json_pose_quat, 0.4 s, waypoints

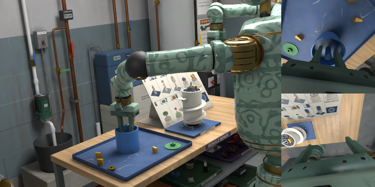R 426 -331 317, 0 0 -100, 0 -100 0, 110. L 544 267 88, 1 -1 -100, 98 22 0, 36. Base. Camera -400 1300 613, 62 -75 -25, -78 -62 -8
{"right": {"position": [0.426, -0.331, 0.317], "rotation": [0.000, -1.000, 0.000, 0.001], "gripper": 0.110}, "left": {"position": [0.544, 0.267, 0.088], "rotation": [0.005, 0.625, 0.781, -0.003], "gripper": 0.036}, "base": [0.000, 0.000, 0.000]}

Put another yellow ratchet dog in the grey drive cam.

{"left": {"position": [0.544, 0.268, 0.092]}}
